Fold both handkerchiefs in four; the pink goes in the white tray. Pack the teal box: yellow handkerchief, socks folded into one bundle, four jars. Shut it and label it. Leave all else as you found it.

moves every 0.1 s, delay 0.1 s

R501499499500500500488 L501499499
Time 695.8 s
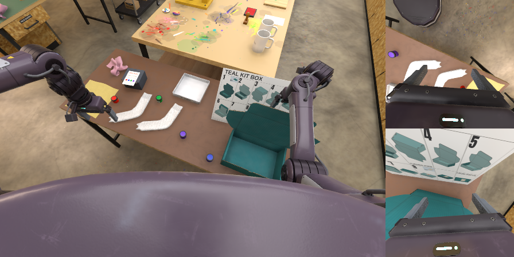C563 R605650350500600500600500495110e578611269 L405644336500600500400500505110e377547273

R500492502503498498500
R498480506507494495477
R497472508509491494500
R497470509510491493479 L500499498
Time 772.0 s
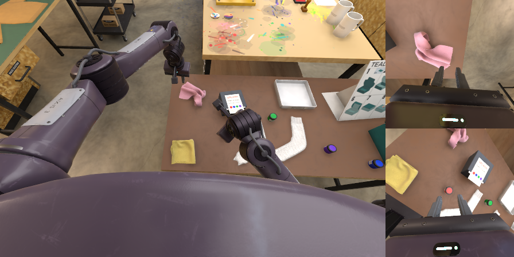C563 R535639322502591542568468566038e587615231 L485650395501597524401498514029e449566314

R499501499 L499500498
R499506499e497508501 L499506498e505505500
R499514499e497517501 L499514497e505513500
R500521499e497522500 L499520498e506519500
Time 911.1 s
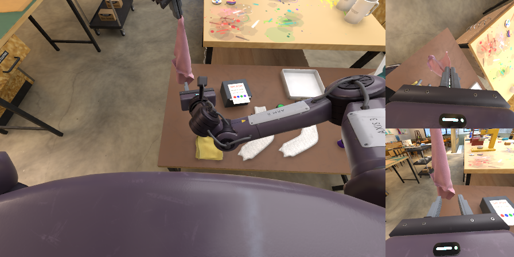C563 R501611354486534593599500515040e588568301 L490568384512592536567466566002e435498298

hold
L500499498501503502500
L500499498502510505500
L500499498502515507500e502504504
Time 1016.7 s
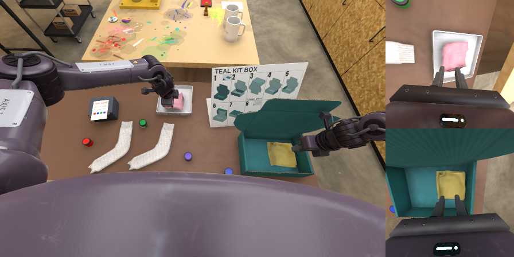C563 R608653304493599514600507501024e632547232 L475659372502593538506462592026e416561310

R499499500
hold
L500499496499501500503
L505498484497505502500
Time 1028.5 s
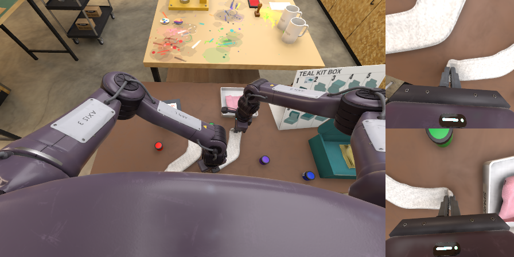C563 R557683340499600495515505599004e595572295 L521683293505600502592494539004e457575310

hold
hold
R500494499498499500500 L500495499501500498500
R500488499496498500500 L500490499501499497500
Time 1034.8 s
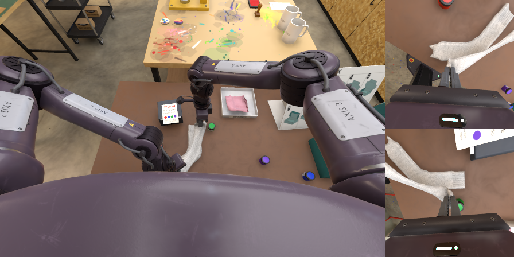C563 R509665339501598483495517598004e558562309 L484665286518598511582479554004e409563306

R492510502 L492510503e487505491
R494511501 L493511502e489507491
R495510502 L495510502e489507491
R495510502 L495510502e491508490
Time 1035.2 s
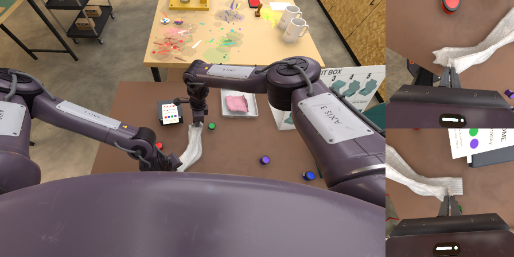C563 R506670341501599483495517598004e552565309 L481670287518598511582479554004e404566301

R496510501 L495510502e492506492
R497509500 L497510501e493507493
R497508500 L497509500e494507493
R498509500 L498509500e495508493
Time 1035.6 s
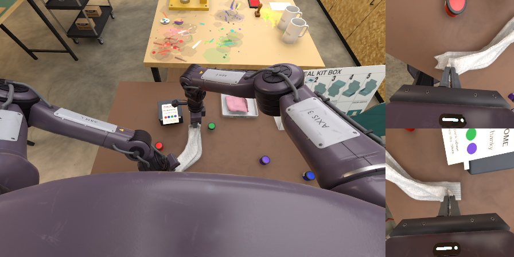C563 R504674342501599483495517598004e547568307 L479675288518598511581479554004e401569298

R499510500 L498510500
R499511500 L498511500
R499507499 L500507500
hold
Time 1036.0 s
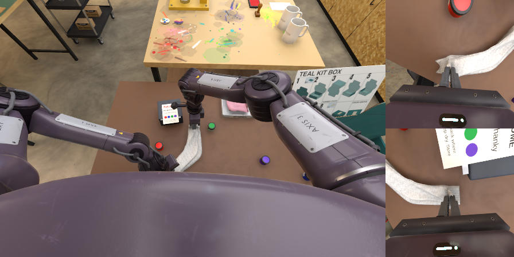C563 R503679343501599483495517598004e543571305 L478679289518598511582479554004e400572297

hold
hold
hold
hold
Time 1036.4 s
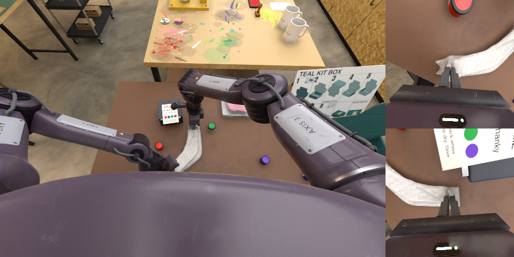C563 R502679343501599483495517598004e543571305 L478679289518598511581479554004e400572297

R503499498
R504499498
hold
hold
hold
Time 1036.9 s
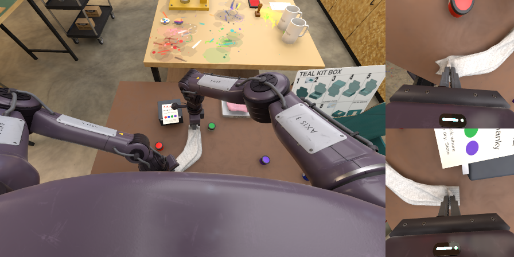C563 R503679342501599483495517598004e544571306 L478679289518598511581479554004e400572297

R502500497501500500500 L501501500500499501500
R502501496502500500500 L502502501499499502500
R502502496502500500500 L504502501499500502500
R501501496502500500512 L504502501499500502512
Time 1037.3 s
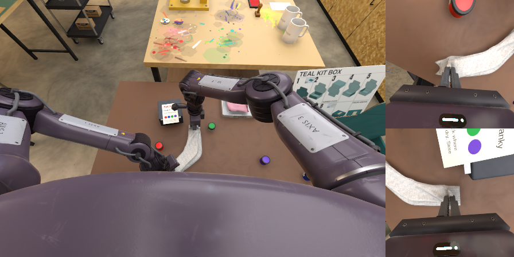C563 R504680342501599485495515599004e546571306 L478680289516598511581481555004e403573298

hold
hold
R500499498
hold
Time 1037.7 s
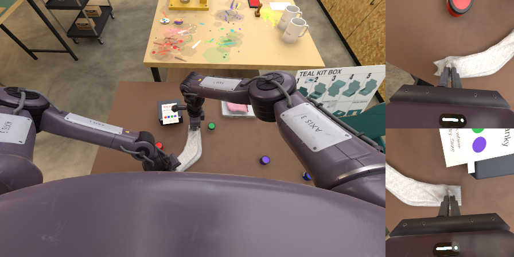C563 R503680341501599486495514599009e547571306 L478681290515598510582482555016e403573298

hold
hold
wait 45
R501496499502500500503 L500496499499500501504
R501493499503500500506 L500493499499501502506
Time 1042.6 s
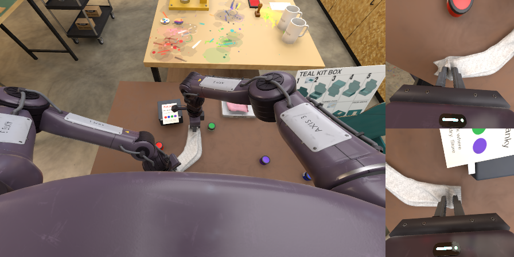C563 R503680341501599486495514599016e548571306 L478681290515598510582482555016e403573298

R502492500 L500492499499500502500
R502492500502500501517 L500493498499500502517
R501491502504500501500 L498492497498500503500
R500490504504499500514 L496491496497500504518
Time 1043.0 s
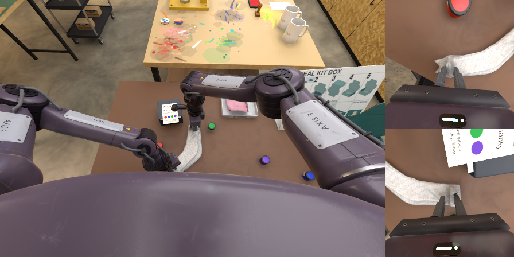C563 R503677342500600490495510599033e552568308 L478677289512599507582486555032e405572300

R499490505504499500500 L496490495497500505500
R499491504504499500500 L496491494497500505500
R501494502503499500500 L497494497
L499498499
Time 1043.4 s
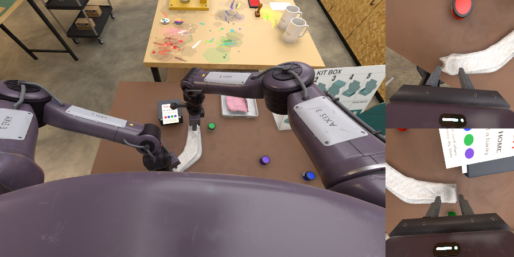C563 R503673344501600496493504600044e554566308 L476674287506600503583494555044e406571302

L500500499500500501500
hold
hold
hold
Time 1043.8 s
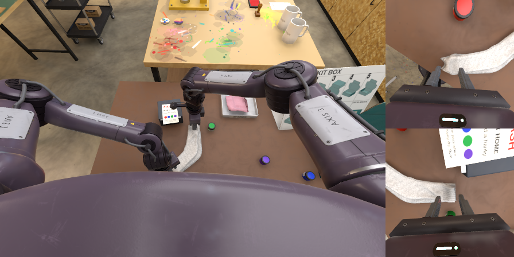C563 R503673344500600497493503600044e554566308 L476674288505600503583494555044e407571302

hold
R501508499498500500500 L501508499501500499500
R501516499497500500500 L501516499502500498500
R501517499498500500500 L500517499501500498500
R501513499 L500514500
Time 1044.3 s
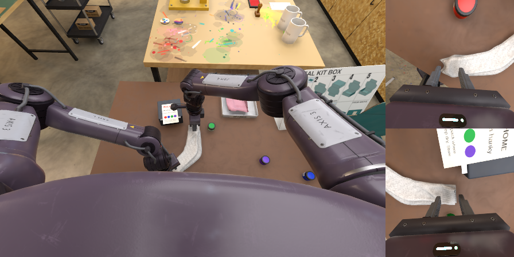C563 R503679344501600494493506600044e550569307 L476679288507600504583492555044e406573300

R502511498 L501511499500499500500
R502508498500499500500 L501508499
R501505499 L501505499500499500500
R500503499 L501504499500499500500
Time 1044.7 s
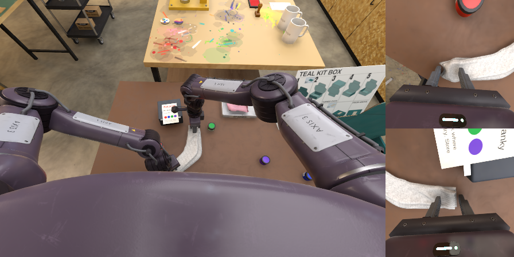C563 R503683344501600493492507599044e547572306 L475683288507600504582492556044e407575300

R501502499500499500500
R501501498500499500496 L501502499500499500496
hold
R501500498500500501492 L502502500500500500492
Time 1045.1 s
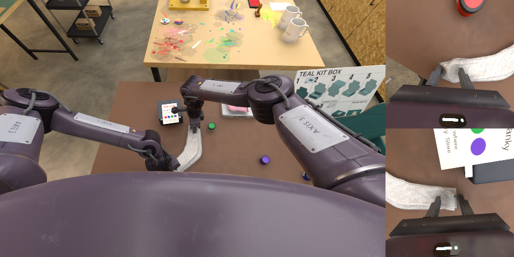C563 R503683344501600493491507599044e547573306 L476683288506600504582492557044e407576300

R501500497
R501500497501501500487 L503502501500501500494
R501500498 L503502500
R502500498501501500496 L502502500500501500496
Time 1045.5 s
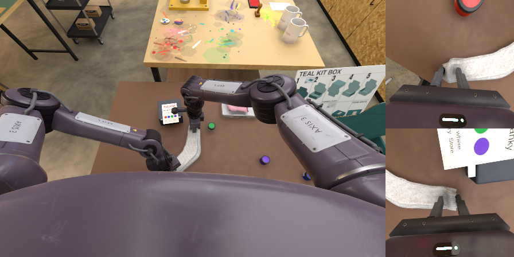C563 R503683344501600493492507599031e548573306 L476683289506600504582492556031e408576300

L502502500
R502501498501501500494 L501502499499500501495
Re499498500 L502502499499501501500
R502500498501501500496 L501502499499501501496
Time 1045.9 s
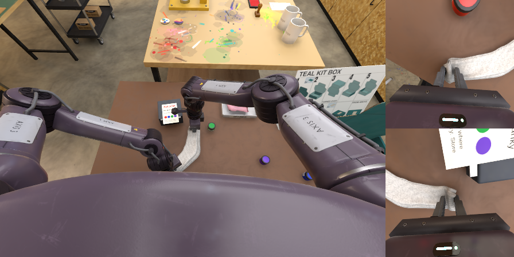C563 R503683343500600494493506600022e549572306 L477683289507600504583492556022e408576301

R501501497 L501502499
R501501497501501500495 L501502499500501501494
hold
R502501497501501500496 L501503499499501501496
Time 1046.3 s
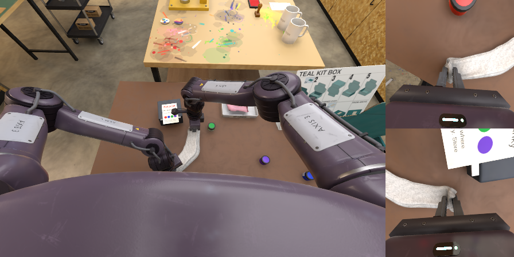C563 R503683342500600495494505600014e550572307 L478683289506600504583492555013e409576301

hold
R501501497501501500496 L501502499499501502497
Le508499505
R502501497 L501503499
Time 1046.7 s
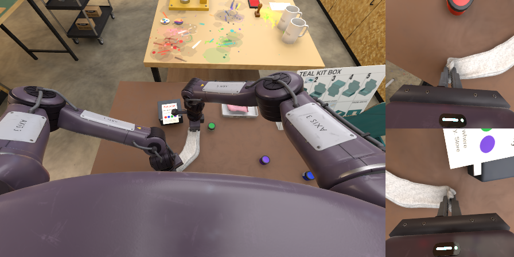C563 R503683342500600496496504600007e551571307 L478683290505600503584494554007e411576302

R502502496 L501503499
R502501497500501500500 L501503500499501501500
R501501497
hold
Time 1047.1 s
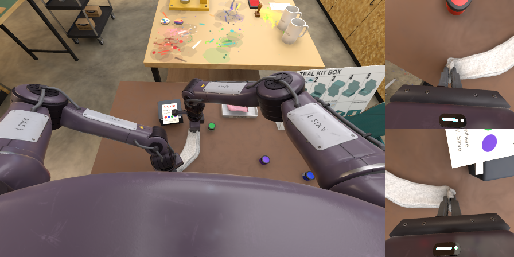C563 R503683341500600496496504600007e552572307 L478683290504600502585495553007e412576303

L501503499
hold
L501502499
R501500498 L501497499501498499500
R501498498499500500500 L502491500502497498500
R501497498 L503487501502497498500
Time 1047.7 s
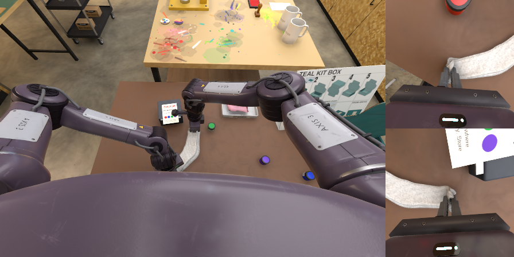C563 R503683341500600496496504600007e552571307 L478682290505600503583494555006e410575302

L504486501501498498500
R501498499 L505486502501498498500
L505487502501498498500
L503492501
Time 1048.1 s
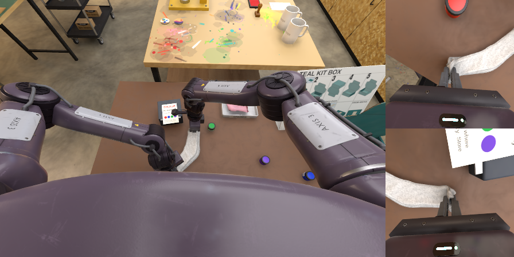C563 R503682341500600495496505600007e552571307 L480676291509599506581490557006e408573302

L502497500
R501499498
hold
hold
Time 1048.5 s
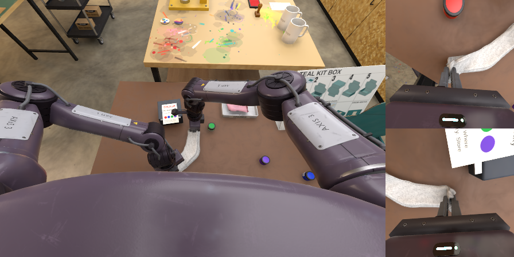C563 R503682341500600495496505600007e552571307 L481675291509599506581489558006e408572302

hold
R501499499499501500500 L504495502502498499500
L508490505503497497500
R501500499499500500500 L510488507503496496500
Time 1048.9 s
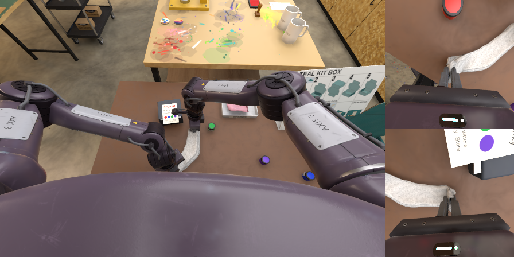C563 R503682341500600494497506600007e552571307 L482673292511599508579486559006e408572302

L510488507503496496500
R501499499499500500500 L511490508503496496500
R501499498498500500500 L511493510503495496500
L511494510504494496500
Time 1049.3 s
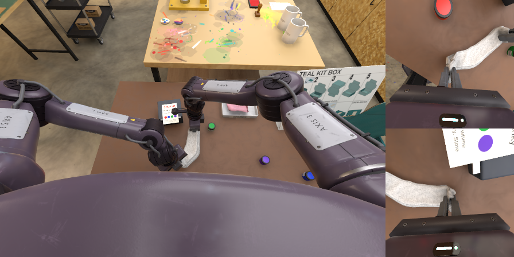C563 R503682341500600492497508600007e550571307 L487669296517598513574479564006e407571302

R501499499499500500500 L511495510504494496500
R501499499499500500500 L511497510504494496500
R501499499499500500500 L511500512505493496500e503501502
R501499498498500500500 L511502512505493496500
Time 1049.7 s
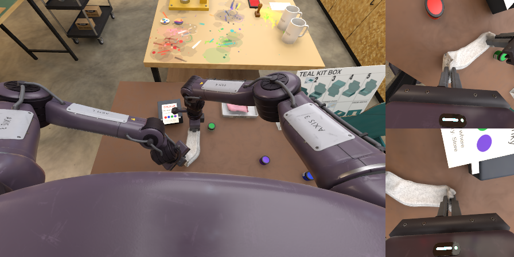C563 R503682341501600490497510599007e549572306 L491668301521595521566470569006e407572302

L510502512504493496500
R501500499499500500500 L508503510504494497500
L507505508504495498500
R501499498499500500500 L506506507503496498500
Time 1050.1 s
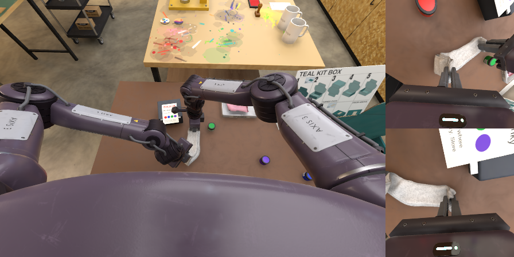C563 R503682341501599488497512599007e548572306 L495670306523593529558463573006e409574302

L505505507503496497500
L505505507503495497500
R501499499499500500500 L505505506503495498500
L505506506503497498500
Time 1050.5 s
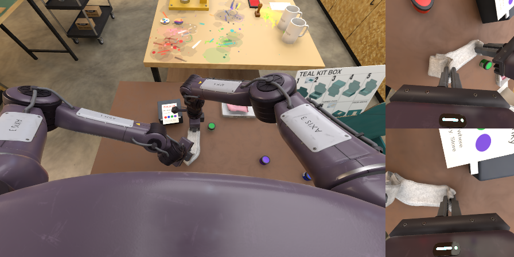C563 R503682341501599487497513599007e547572306 L497672310524591534551458575006e410576301

R501499499499500500500 L505508505503498498500
L504508504502498499500
R501499498499500500500 L503508505502497499500
L504508505502498499500
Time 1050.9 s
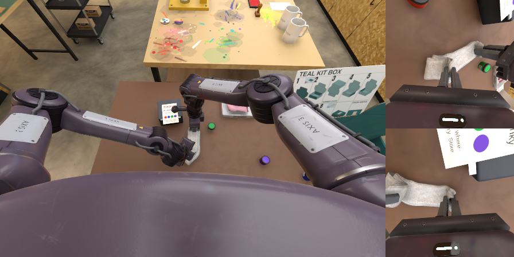C563 R503682341501599485497515599007e546572306 L498676313524589538548454575006e411578301

L504508504502498499500
hold
hold
hold
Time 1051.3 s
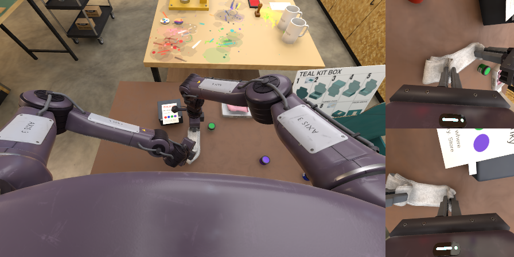C563 R503682341501599485497515599007e545572305 L499678314525588540546453575006e413579301

hold
L501501501499500501500
L502503502497500502514
L502502501
hold
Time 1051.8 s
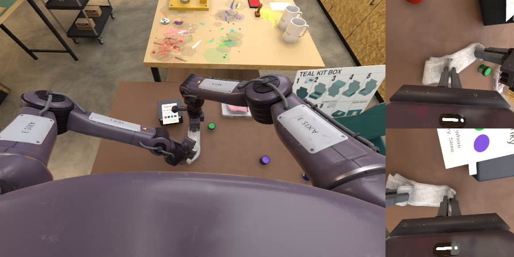C563 R503682341501599485497515599007e546572305 L499679315523590538547456577006e414580301

hold
hold
hold
hold
hold
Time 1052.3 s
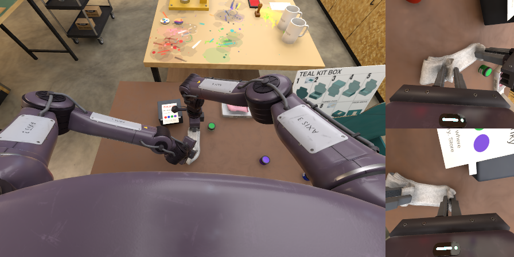C563 R503682341501599485497515599007e546572305 L499679315523590538547456577020e414580301

L500497499499500500500
L500494498499500501503
L500492498499500501500
L500492498499500501504
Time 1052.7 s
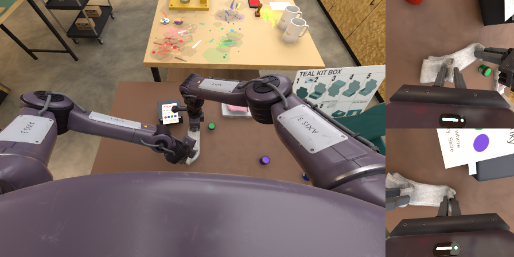C563 R503682341501599485497515599007e546572305 L499677314523590537547457577020e413580301

L500493499499500501500
L500492499498500501500
L496488495497500502500
L492483492496501503500e496492502
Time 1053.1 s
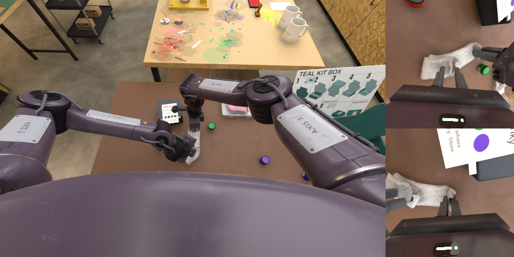C563 R503682341501599485497515599007e545572305 L498673313521592534548460578024e412579301

L490481491495502503500
L490480491495502503504
L490481490495501504500
L490482491495501504500
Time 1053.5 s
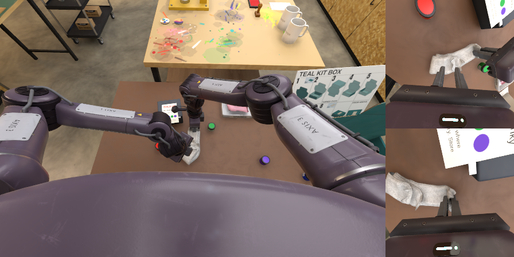C563 R503682341501599485497515599007e546572305 L493665310517595526551468580024e409575302

L494489494
L499496498
hold
hold
hold
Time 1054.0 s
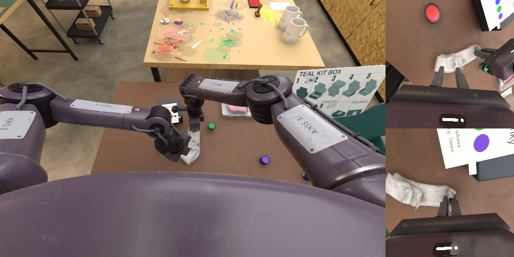C563 R503682341501599485497515599007e545572305 L492662308516596524552472580028e409574302

hold
R501493497500501500500 L492495499498505502504
R501486496501502500500 L484491500497510503508
R501484496501502501500 L481490500496512503500
R500484494501502501500 L481490500496512503510
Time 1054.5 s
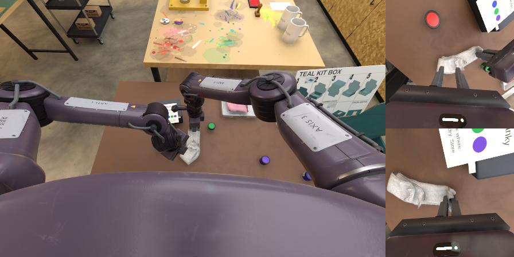C563 R503679340500599486499514599007e550570307 L487660309515597519561476576036e404569300

R500483492500504500500 L480493501498513503500
R500483489500505500500 L479495502500516503504
R500482489500506500500 L478497502501517504500
R500483488500506500500 L478497504501517504504
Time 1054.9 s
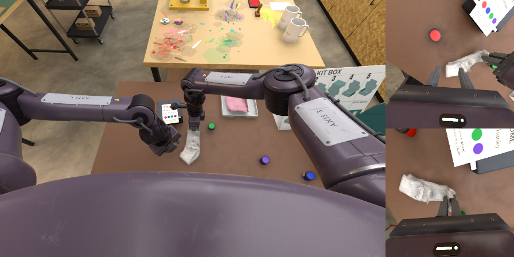C563 R503672337499599487505513599007e557566308 L477657310514598514577480561044e397564296

R499485486500506500500 L480498504501517505500e490488495
R499486484500506500500 L481499505501516505504
R499487483500507500500 L482499506501516505500
R498488483500507500500 L482499506502516506500
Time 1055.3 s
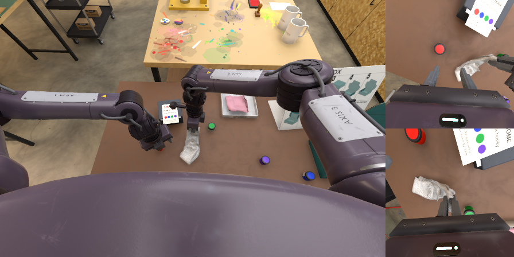C563 R502665331498599487514513598007e563565309 L468657312510599512591486539052e392560294

R498492485500506500500 L487500504502513505500
R498496486500505500500e503499500 L492501503502510504504
R498499487501504500500 L494502503502509504500
R498499487501504500500 L495501502502508505500
